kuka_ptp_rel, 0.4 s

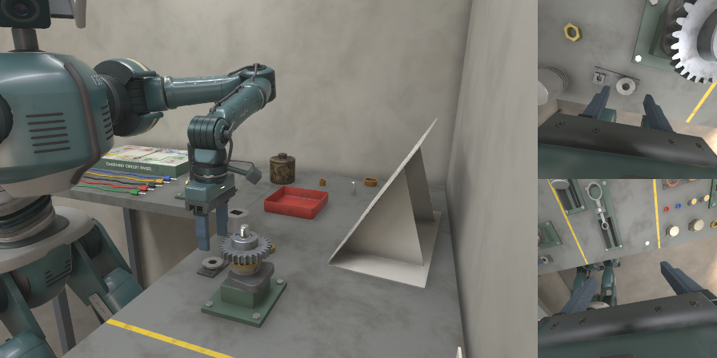R joints 3 123 19 109 -52 98 -153, 331 -368 348, 0 0 -100, 0 -100 0, 110. L joints 97 31 -106 121 89 -76 88, 349 83 77, -1 0 -100, 0 -100 0, 59. Torso joints 354. Base. Camera 709 -505 406, -36 88 -29, 93 38 -1

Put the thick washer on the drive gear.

L: PTP_REL {A1 -2.12, A2 0.32, A3 -1.65, A4 0.39, A5 -3.16, A6 1.41, A7 0.73}
